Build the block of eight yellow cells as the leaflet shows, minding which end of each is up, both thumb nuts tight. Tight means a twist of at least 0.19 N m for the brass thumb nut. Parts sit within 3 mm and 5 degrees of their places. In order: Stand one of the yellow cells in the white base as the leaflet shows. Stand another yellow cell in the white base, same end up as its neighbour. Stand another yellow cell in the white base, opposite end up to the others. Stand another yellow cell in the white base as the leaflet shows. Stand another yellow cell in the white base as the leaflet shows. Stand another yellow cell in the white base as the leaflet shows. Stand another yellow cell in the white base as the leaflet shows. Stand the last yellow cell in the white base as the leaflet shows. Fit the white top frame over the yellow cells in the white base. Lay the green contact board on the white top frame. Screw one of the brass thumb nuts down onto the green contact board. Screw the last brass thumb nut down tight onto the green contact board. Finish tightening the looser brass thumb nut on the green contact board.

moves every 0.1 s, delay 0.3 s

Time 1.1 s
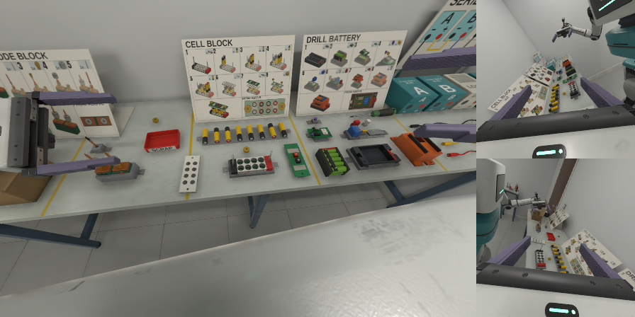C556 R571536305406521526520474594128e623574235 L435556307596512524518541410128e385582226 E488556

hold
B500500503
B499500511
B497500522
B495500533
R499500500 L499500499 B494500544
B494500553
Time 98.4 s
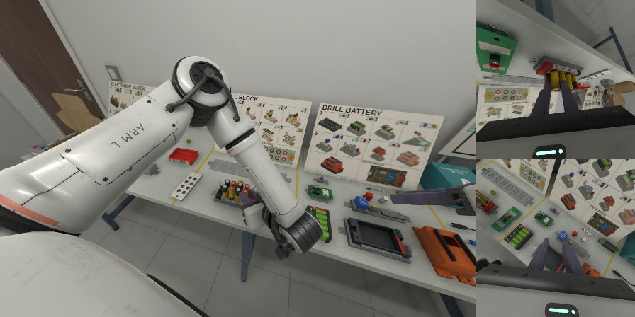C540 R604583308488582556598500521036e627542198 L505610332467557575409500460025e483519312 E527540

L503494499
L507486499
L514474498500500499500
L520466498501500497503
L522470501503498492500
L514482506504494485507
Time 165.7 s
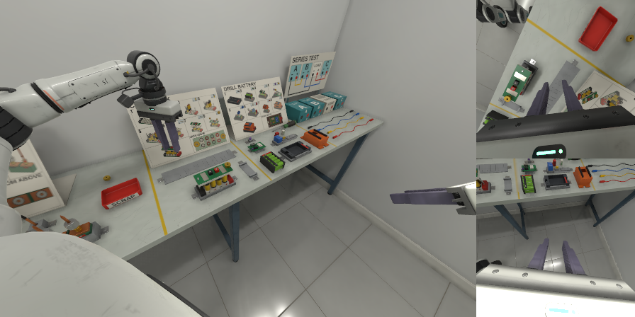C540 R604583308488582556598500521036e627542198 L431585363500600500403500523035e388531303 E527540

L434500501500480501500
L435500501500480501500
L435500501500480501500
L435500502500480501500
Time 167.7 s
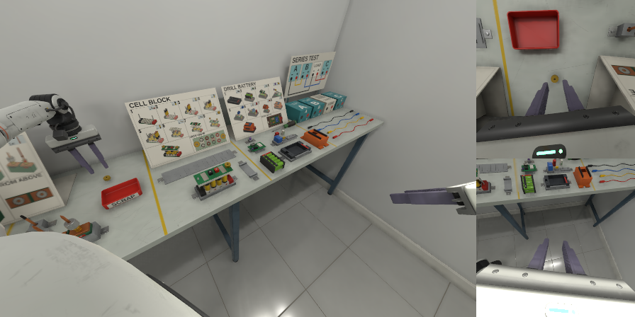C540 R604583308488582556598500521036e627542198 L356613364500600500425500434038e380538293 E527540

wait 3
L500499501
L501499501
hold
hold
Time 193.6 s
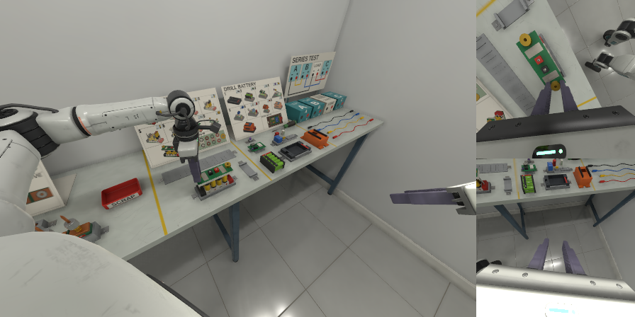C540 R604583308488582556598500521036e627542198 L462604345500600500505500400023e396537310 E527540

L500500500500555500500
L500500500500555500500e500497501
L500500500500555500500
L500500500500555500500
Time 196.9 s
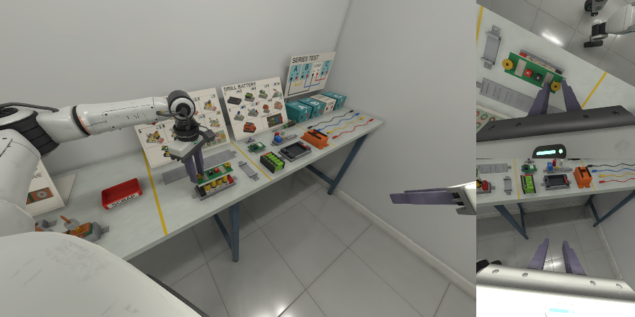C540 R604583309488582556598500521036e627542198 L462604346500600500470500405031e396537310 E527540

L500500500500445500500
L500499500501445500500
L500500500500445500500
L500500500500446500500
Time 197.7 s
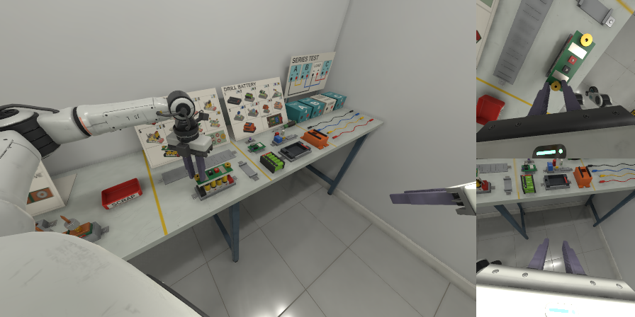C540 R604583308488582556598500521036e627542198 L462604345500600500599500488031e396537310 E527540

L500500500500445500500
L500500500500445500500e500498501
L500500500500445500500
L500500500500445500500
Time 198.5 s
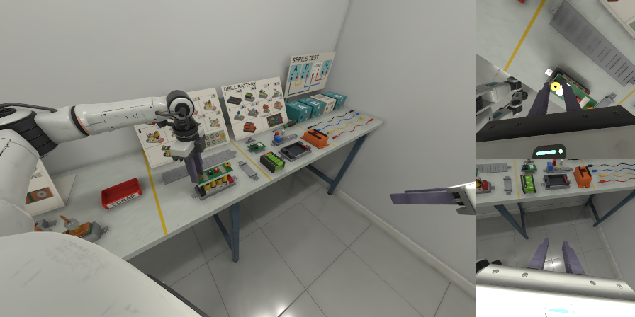C540 R604583308488582556598500521036e627542198 L462604346500600500513500599031e396537310 E527540

L500500500500500500469
hold
hold
hold
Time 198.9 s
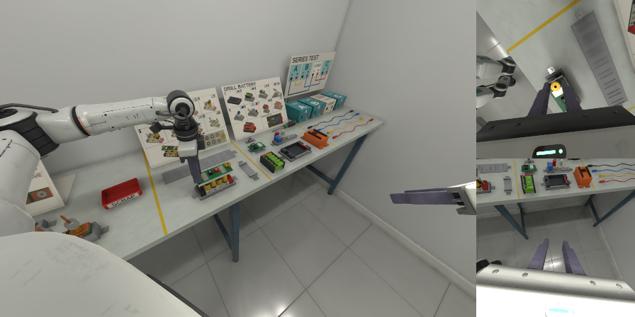C540 R604583308488582556598500521036e627542198 L462604346500600500485500599031e396537310 E527540

L500500500500504500500
L500500500500523500500
L500500500500544500500e501497502
L500500500500553500500
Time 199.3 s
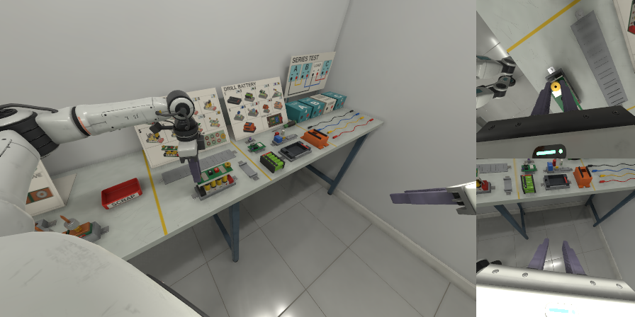C540 R604583308488582556598500521036e627542198 L462604345500600500485500599023e396537310 E527540

L500500500500555500500
L500500500500555500500
L500500500500555500500
L500500500500555500500
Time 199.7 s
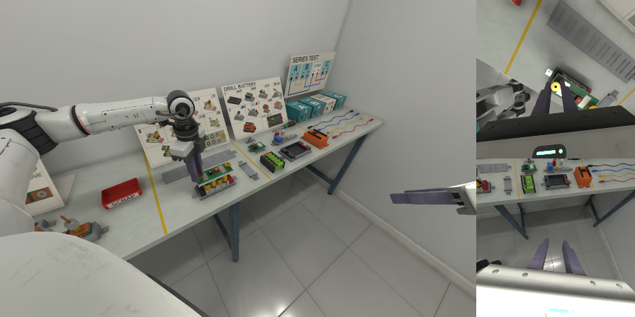C540 R604583308488582556598500521036e627542198 L462604346500600500548500588023e396537310 E527540

L500500500500555500500e499497501
L500500500500555500500
L500500500500555500500
L500500500500554500500
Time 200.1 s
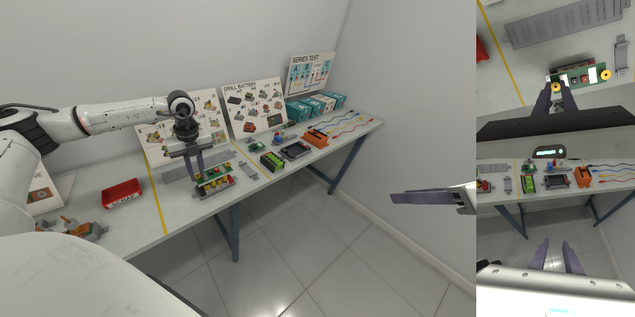C540 R604583308488582556598500521036e627542198 L462604346500600500597500524023e396537310 E527540

L500500500500554500500
L500500500500555500500
L500500500500555500500e498497500
L500500500500555500500
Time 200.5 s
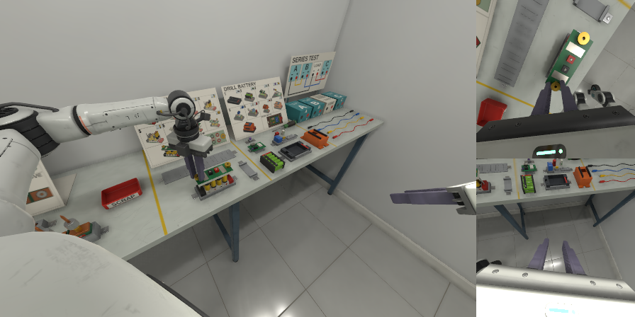C540 R604583308488582556598500521036e627542198 L462604346500600500589500454023e396537310 E527540

L500500500500555500500
L500500500500555500500
L500500500500555500500
L500500500500555500500
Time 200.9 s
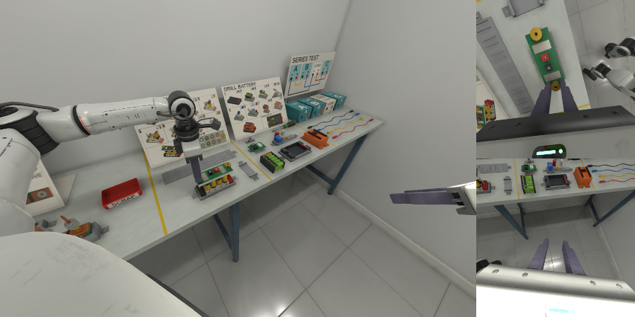C540 R604583309488582556598500521036e627542198 L462604346500600500526500404023e396537310 E527540

L500500500500555500500
L500500500500555500500e499498500
L500500500500555500500
L500500500500555500500
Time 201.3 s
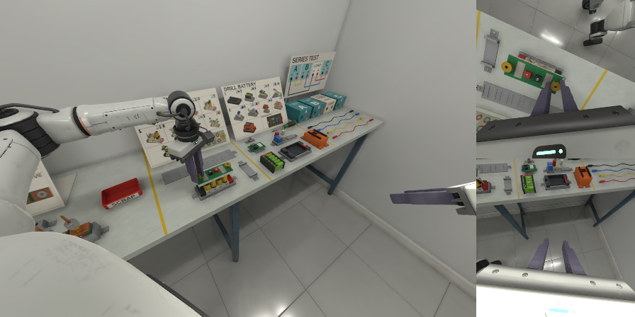C540 R604583308488582556598500521036e627542198 L462604345500600500446500416023e396537310 E527540

L500500500500555500500
L500500500500555500500
L500500500500555500500e500498501
L500500500500555500500
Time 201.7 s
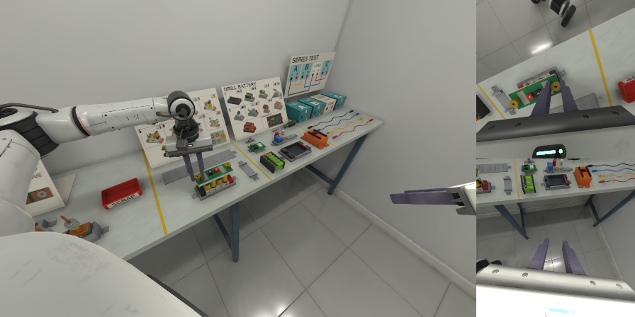C540 R604583308488582556598500521036e627542198 L462604345500600500400500493023e396537310 E527540

L500500500500551500500
L500500500500532500500
hold
hold
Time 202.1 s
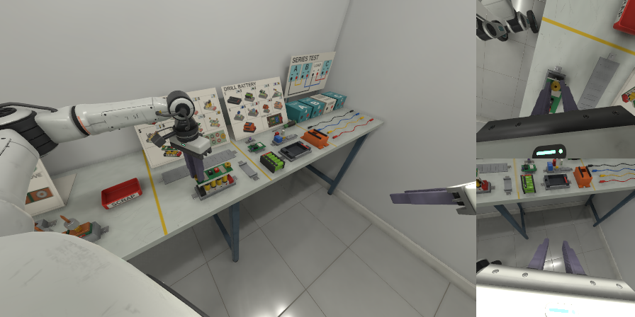C540 R604583308488582556598500521036e627542198 L462604345500600500427500568023e396537310 E527540

hold
L500500500500500500510
L500500500500500500508
hold
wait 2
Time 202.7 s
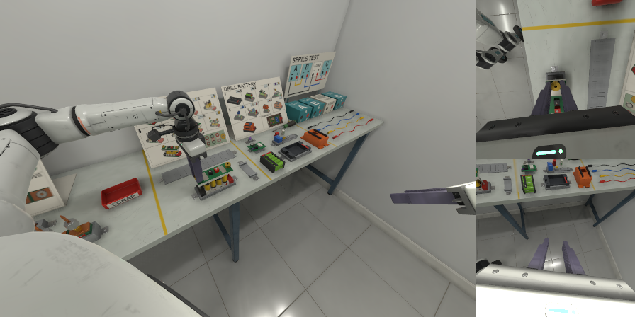C540 R604583308488582556598500521036e627542198 L462604345500600500441500581023e396537310 E527540

hold
L500500500500489500500
L500500500500469500500
L500500500500455500500e501497502
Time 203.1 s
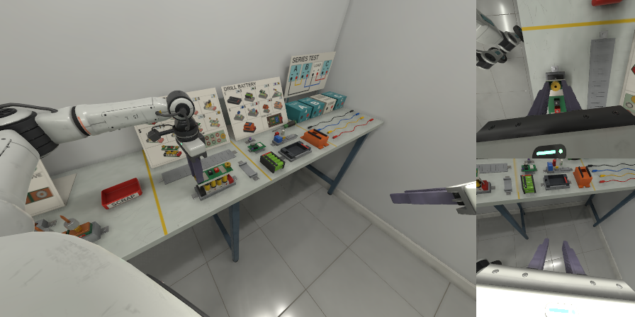C540 R604583308488582556598500521036e627542198 L462604345500600500441500581031e396537310 E527540

L500500500500450500500
L500500500500450500500
L500500500500450500500
L500500500500450500500
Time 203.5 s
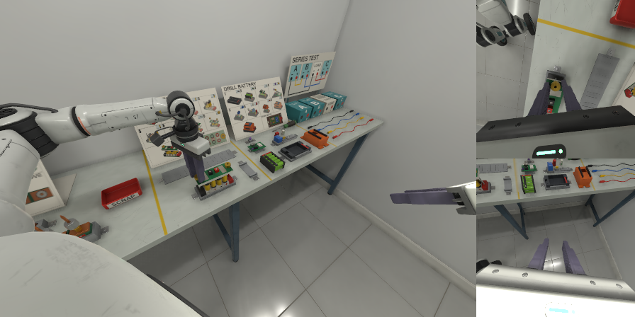C540 R604583308488582556598500521036e627542198 L462604345500600500414500551031e396537310 E527540

L500500500500450500500
L500500500500450500500
L500500500500450500500e500498501
L500500500500450500500
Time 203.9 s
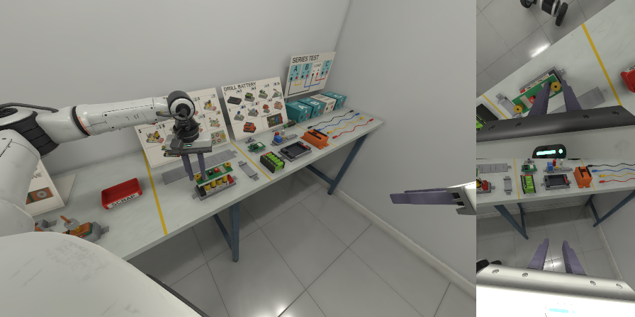C540 R604583308488582556598500521036e627542198 L462604345500600500402500478031e396537310 E527540

L500500500500450499500
L500500500500451499500
L500500500500451500500
L500500500500450500500e501497502
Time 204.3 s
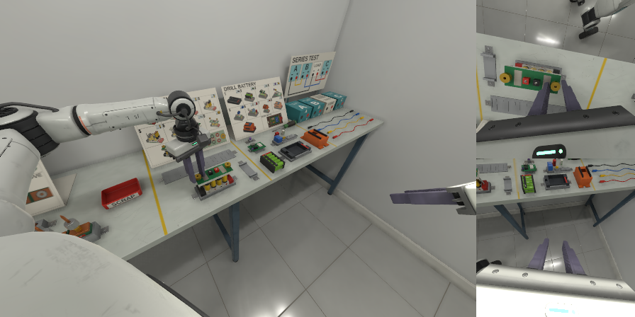C540 R604583308488582556598500521036e627542198 L462604345500600500452500412031e396537310 E527540

L500500501500450500500
L500500500500450500500
L500500500500450500500
L500500500500450500500
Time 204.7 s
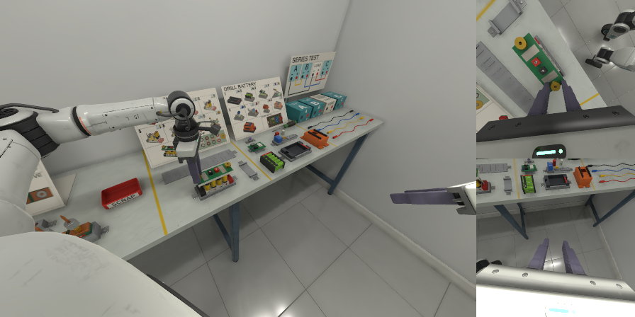C540 R604583308488582556598500521036e627542198 L462604345500600500525500403031e396537310 E527540

L500500500500450500500
L500500500500450500500
L500500500500450500500e499498500
L500500500500462500500
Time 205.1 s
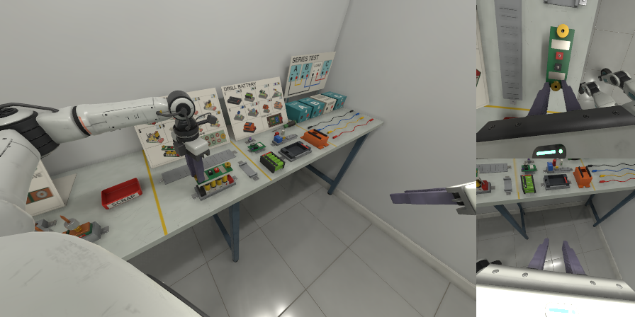C540 R604583308488582556598500521036e627542198 L462604346500600500585500447031e396537310 E527540

L500500500500482500500
L500500500500495500500
hold
L500500500500500500492
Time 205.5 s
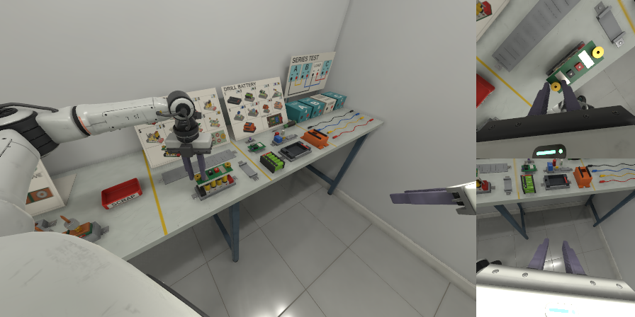C540 R604583308488582556598500521036e627542198 L462604346500600500600500503031e396537310 E527540

hold
hold
L500500500500501500492
hold
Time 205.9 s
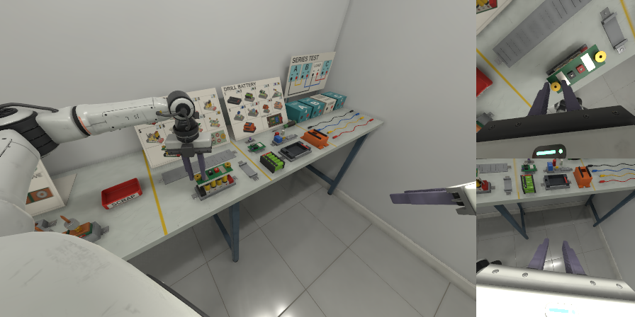C540 R604583308488582556598500521036e627542198 L462604346500600500600500508031e396537310 E527540

hold
L500500500500512500500
L500500500500534500500
L500500500500549500500
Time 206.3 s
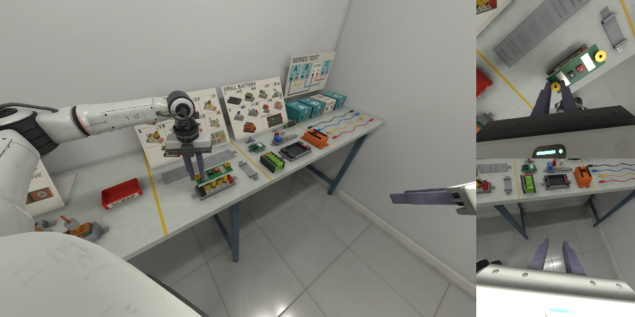C540 R604583308488582556598500521036e627542198 L462604346500600500600500507024e396537310 E527540

L500500500500554500500
L500500500500555500500e500498501
L500500500500555500500
L500500500500555500500
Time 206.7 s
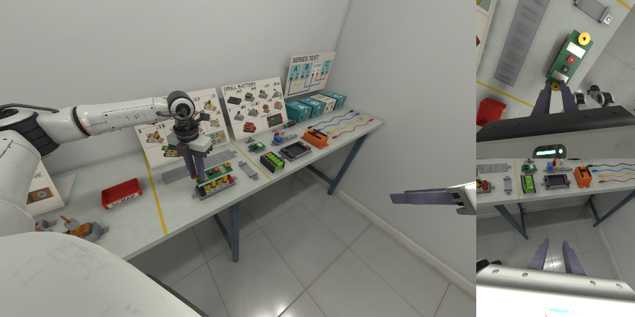C540 R604583308488582556598500521036e627542198 L462604346500600500589500455023e396537310 E527540

L500500500500555500500
L500500500500555500500
L499500500500555500500e498497500
L499500500500554500500
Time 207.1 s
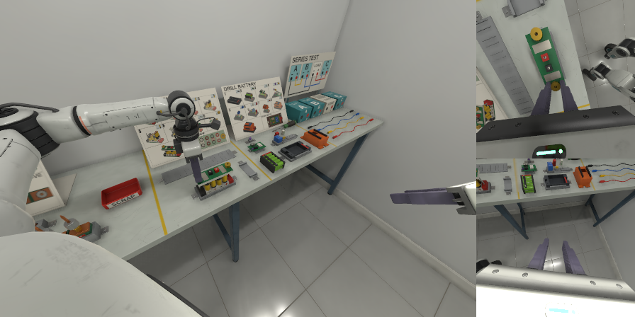C540 R604583308488582556598500521036e627542198 L463604345500600500527500404023e396537310 E527540

L500500500500554500500
L500500500500555500500
L500500500500555500500
L500500500500555500500
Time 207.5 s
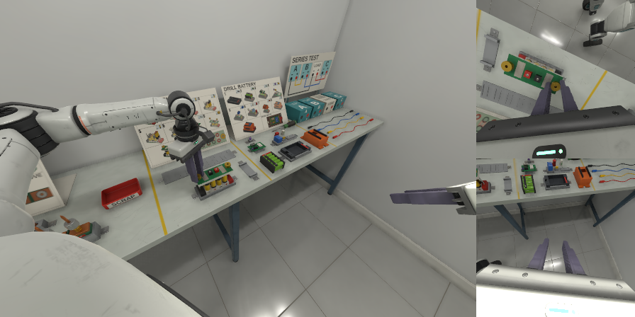C540 R604583309488582556598500521036e627542198 L462604345500600500448500415023e396537310 E527540

L500500500500556500500e499497501
L500500500500556500500
L500500500500556500500
L500500500500543500500
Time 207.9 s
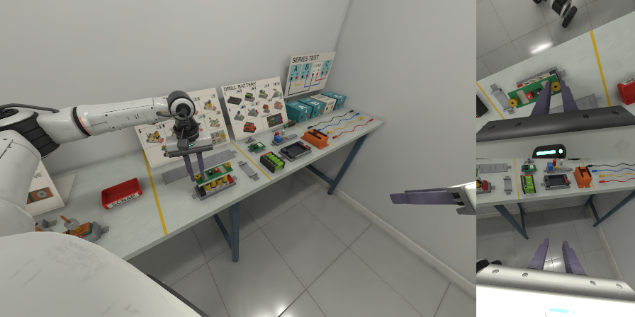C540 R604583308488582556598500521036e627542198 L462604345500600500400500490025e396537310 E527540

L500500500500522500500
hold
hold
L500500500500510500500
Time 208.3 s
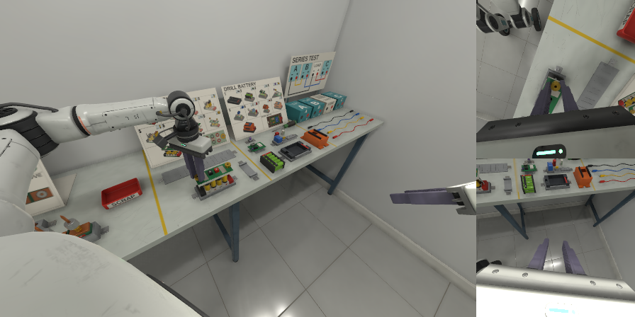C540 R604583308488582556598500521036e627542198 L462604345500600500412500547024e396537310 E527540

L500500500500518500500
L500500500500517500500
L500500500500512500500
L500500500500507500500
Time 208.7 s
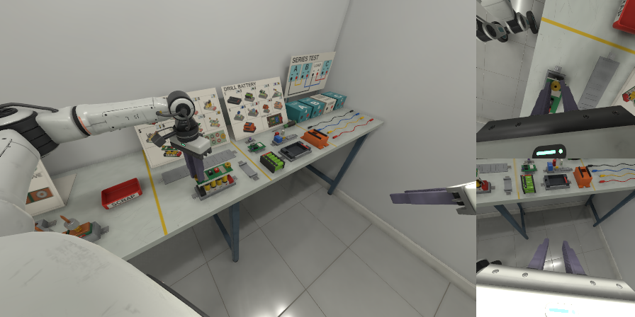C540 R604583308488582556598500521036e627542198 L462604345500600500420500560024e396537310 E527540

L500500500500504500500
hold
hold
L500500500500501500511
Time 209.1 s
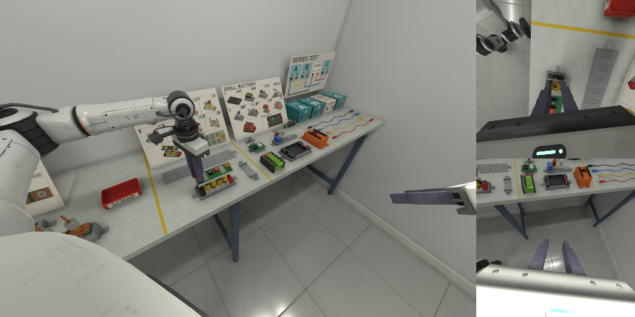C540 R604583308488582556598500521036e627542198 L462604345500600500427500568024e396537310 E527540

hold
hold
hold
hold
hold
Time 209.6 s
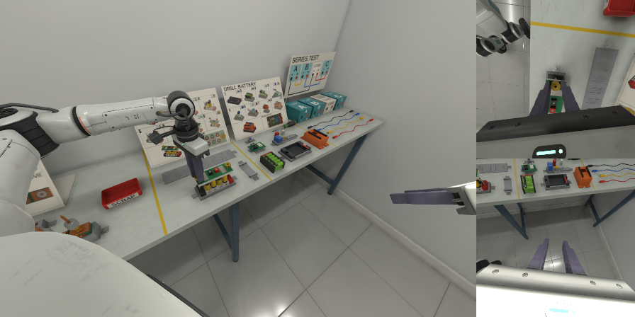C540 R604583308488582556598500521036e627542198 L462604345500600500428500569035e396537310 E527540

L500495500
L500490500
L501485500500498500500
L501484501500495500500
L503489502500488500500
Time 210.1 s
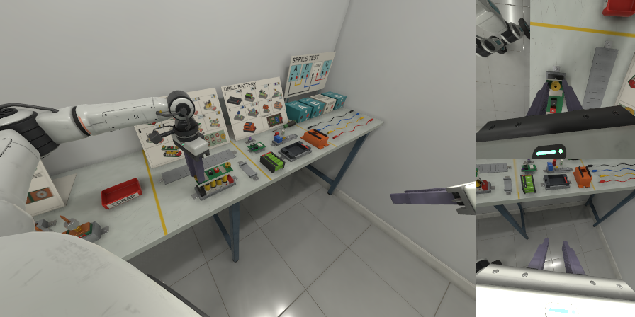C540 R604583308488582556598500521036e627542198 L462603345500600500428500569035e396537310 E527540

L505496503500480500500
L507500505500471500500e508497505
L509501506500463500500e509496506
L510500506500458500500
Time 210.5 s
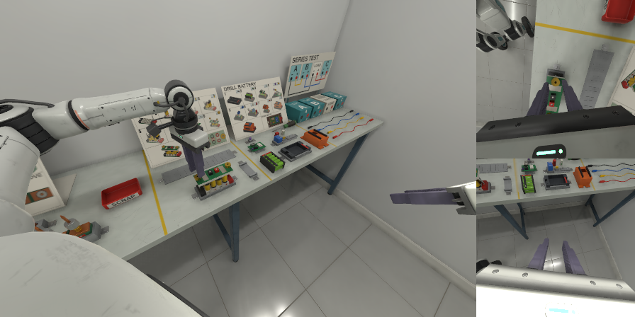C540 R604583308488582556598500521036e627542198 L463598346500600500419500559035e397536311 E527540

L511500506500455500500
L511500507500454500500
L511500507500455500500
L511500507500455500500
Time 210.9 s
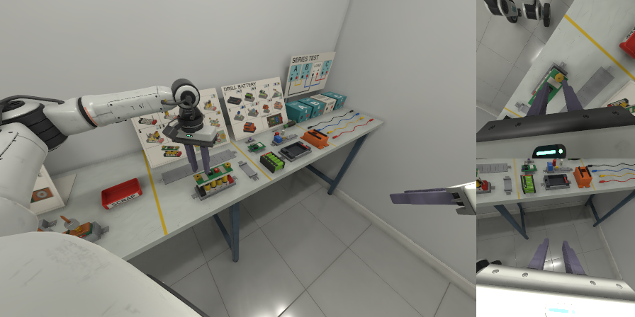C540 R604583308488582556598500521036e627542198 L467598349500600500400500506035e402535314 E527540

L511500507500454500500
L511500507500454500500e510497505
L511500507501454500500e510497505
L511499506501454500500e511498505
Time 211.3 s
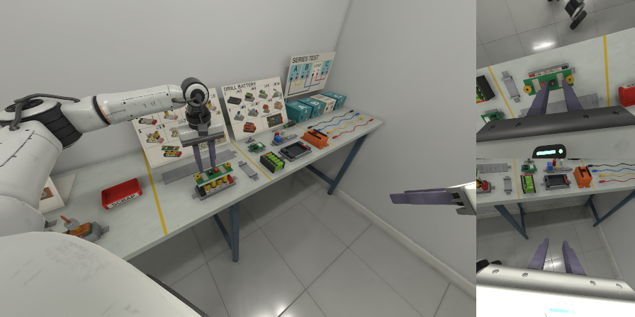C540 R604583308488582556598500521036e627542198 L472598351500600500414500448035e406535316 E527540

L511500506500454500500e511500505
L511500507500455500500e510499504
L511500507500455500500e510499504
L511500507501454500500e511498504
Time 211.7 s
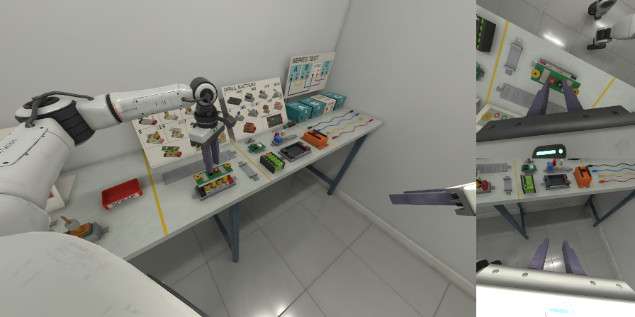C540 R604583308488582556598500521036e627542198 L476598354500600500468500405035e411535318 E527540

L511500507501454500500
L511500507500454500500
L511500507500455499500
L511500506501457500500
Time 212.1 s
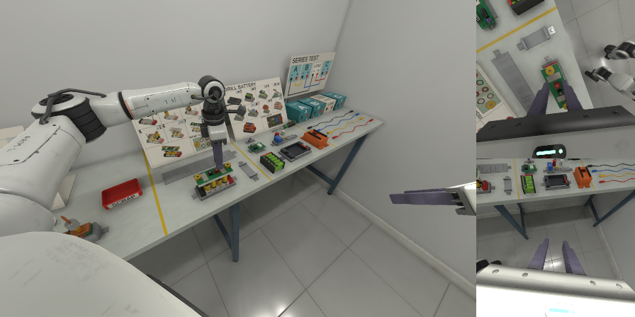C540 R604583308488582556598500521036e627542198 L481598357500600500535500406035e416534321 E527540

L510500506501460500500
L508500505500466500500
L506501504500474500500
L504503502500484500500
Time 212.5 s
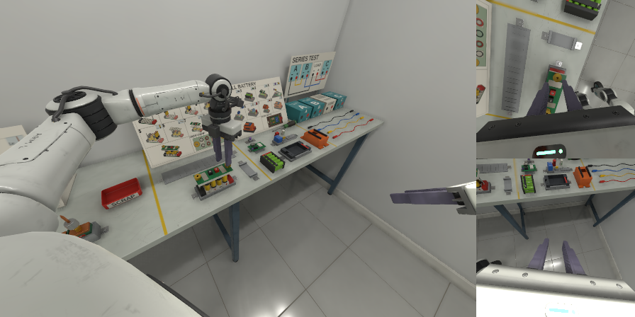C540 R604583308488582556598500521036e627542198 L487598360500600500590500456035e423534323 E527540

L502506501500491500500
L501511501
L500514500
L499512500
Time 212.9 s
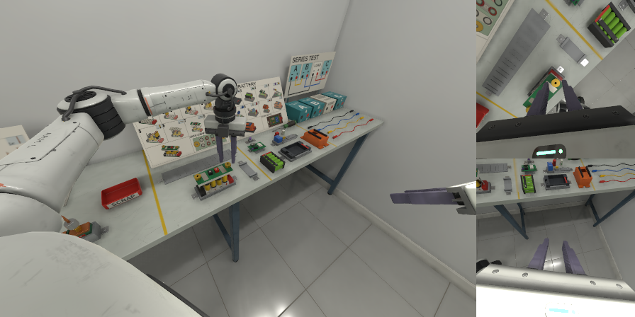C540 R604583308488582556598500521036e627542198 L489598362500600500599500487035e425534323 E527540

L500508500500500500492
L500505500
hold
L500500500501500500492
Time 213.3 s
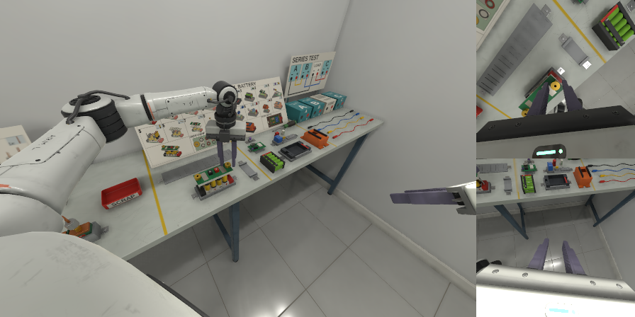C540 R604583308488582556598500521036e627542198 L489603362500600500600500490035e425536323 E527540

hold
hold
hold
L500499500500500500492
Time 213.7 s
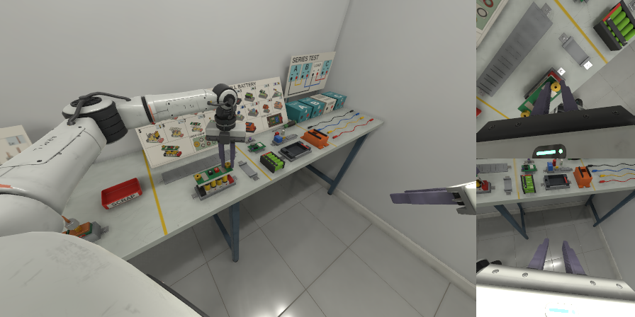C540 R604583308488582556598500521036e627542198 L489604362500600500600500491024e425537323 E527540

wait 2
L501499500500523500500
L501499500500546500500
L500499500500554500500
L500499500499554500500e499498500
L500499500499554500500
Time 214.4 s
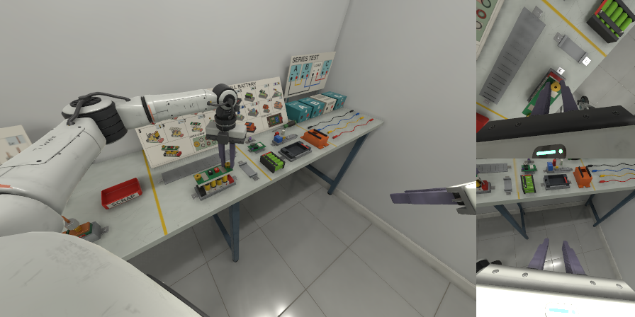C540 R604583308488582556598500521036e627542198 L489604362500600500595500468024e425537323 E527540

L500499500500554500500
L500499500500555500500
L500499500500555500500
L500499500500554500500
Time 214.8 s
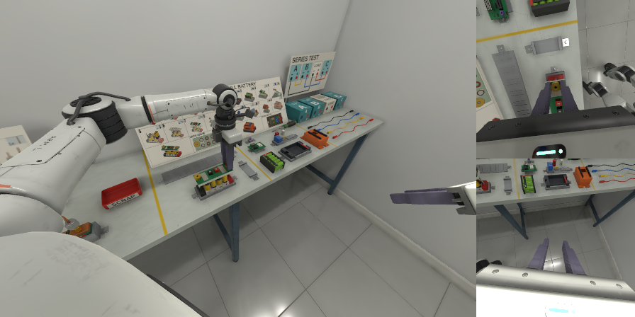C540 R604583308488582556598500521036e627542198 L489605362500600500532500405024e425537323 E527540

L500499501500555500500e499498500
L500499501500555500500
L500499501500551500500
L500500501500532500500
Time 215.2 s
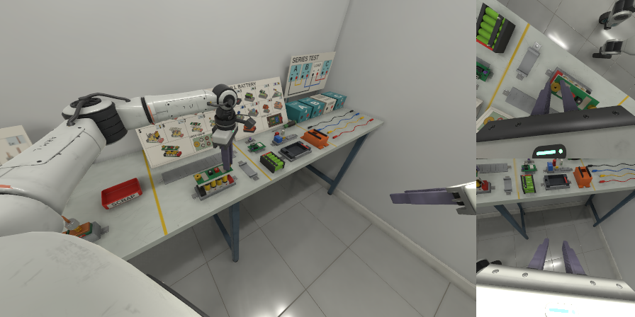C540 R604583308488582556598500521036e627542198 L489605362500600500463500407024e425537323 E527540

L501500501500512500500
L501500500
hold
L501500500500501500500
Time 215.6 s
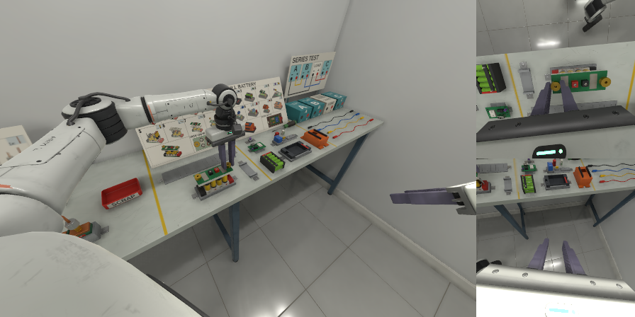C540 R604583308488582556598500521036e627542198 L489605362500600500417500444024e425537323 E527540

L501500500500509500500
L501500500500517500500
L501500500500517500500
L501500500500513500500
L501500500500508500500
